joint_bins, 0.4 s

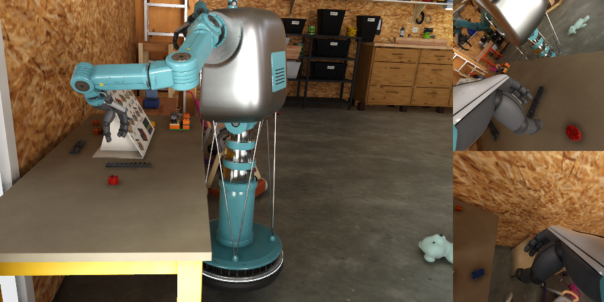R joints 63 55 -25 117 56 -104 40, 500 -329 1099, 0 0 -100, 100 -9 0, 40, tips 15 19 124, 21 74 125, 4 74 125. L joints -36 60 45 85 104 -101 -113, 217 548 866, 1 -1 -100, -1 100 -1, 48, tips 15 -15 124, 22 -78 125, 4 -78 125. Torso joints 301. Base. Camera -598 1505 1223, 38 -87 -31, -91 -42 5

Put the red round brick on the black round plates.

128 128 128 128 128 128 128 107 128 128 128 128 128 128 128 128 128 157 125 84 65 121 150 90 128 128 128 128 128 128 128 128 128 128 128 128 128 128
